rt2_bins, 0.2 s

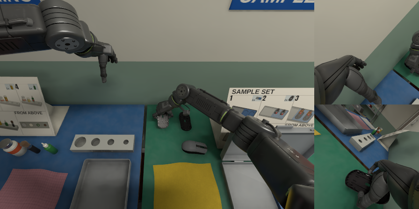R 530 -28 51, 0 0 -100, -8 100 0, 33, tips 13 8 95, 13 69 95, 5 38 54, -8 36 48, -18 35 43. L 512 157 377, 0 0 -100, -99 15 0, 81, tips 13 10 103, 18 -89 104, 3 -90 105, -11 -90 102, -24 -88 86. Base. Head 0 52. Camera 130 1 683, 61 0 -79, 0 -100 0

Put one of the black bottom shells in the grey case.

0 128 128 142 128 128 128 197 128 128 128 128 128 128 128 128 128 128 128 128 128 128 128 128 128 128 128 128 128 0 128 128 128 128 128 128 128 128 128 128 128 128 128 128 128 128 128 128 128 128
